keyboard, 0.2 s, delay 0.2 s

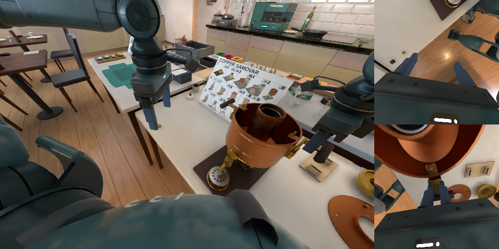R 328 271 195, 3 100 -4, 81 0 59, 15. L -74 224 272, 0 100 0, -23 0 -97, 90. Base. Head 22 45. Camera 506, 0 70 71, 100 0 0

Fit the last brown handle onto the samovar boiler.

R> f4 x8
